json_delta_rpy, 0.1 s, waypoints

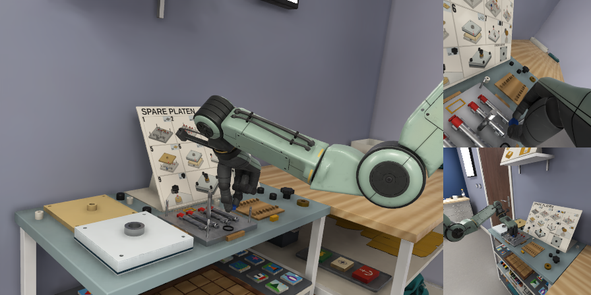R 628 67 68, 3 -5 -100, 22 -97 6, 4, tips 19 41 149, 21 73 150, 8 54 76, -14 52 67. Base. Camera -4 691 377, 73 -66 -19, -65 -75 9

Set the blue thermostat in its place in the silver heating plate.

{"arm": {"position": {"x": -20.7, "y": 26.2, "z": -7.1}, "rotation": {"roll": 0.3, "pitch": 0.6, "yaw": -0.4}, "grip": 0.00, "thumb": {"thumb_x": 1.8, "thumb_y": 16.5, "thumb_z": -5.2}, "index": {"index_x": 2.6, "index_y": -16.9, "index_z": -5.8}, "middle": {"middle_x": 0.0, "middle_y": 0.0, "middle_z": -0.1}, "ring": {"ring_x": 0.0, "ring_y": 0.0, "ring_z": -0.1}}}
